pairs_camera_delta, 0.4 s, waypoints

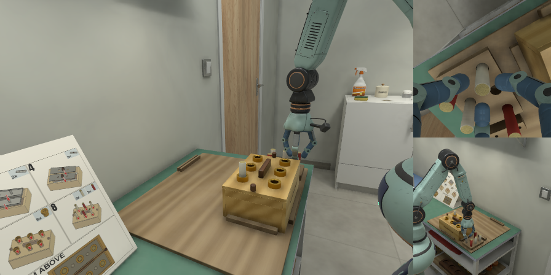R 308 59 775, 5 95 30, -100 6 -1, 32, tips 0 -24 146, 21 12 146, -21 12 147. Base. Camera 399, -5 -95 -30

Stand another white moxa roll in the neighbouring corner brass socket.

position x=+0 y=+13 z=+5 grip=-31 thumb thumb_x=+0 thumb_y=+9 thumb_z=+0 index index_x=-8 index_y=-4 index_z=+0 middle middle_x=+11 middle_y=-6 middle_z=+0 | base forward=+0 left=+0 turn_left=+0.0
